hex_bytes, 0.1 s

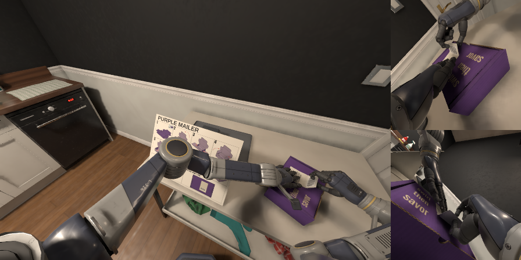R 494 518 290, -27 67 69, -51 -71 49, 2, tips 18 34 107, 19 57 108, 6 45 64, -10 43 57, -22 41 51. L 366 573 277, 15 99 7, -90 17 -41, 30, tips 55 -104 74, 27 -144 97, 5 -154 101, -18 -145 97, -40 -123 85. Base. Head 3 40. Camera 617, 0 65 76, 100 0 0

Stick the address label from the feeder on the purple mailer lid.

800800800800800800C427FF7ED8048008008008008008008007E381F7FF7F0802800800800800800800B89800800800800800800800800800800800800800800800800800800800800
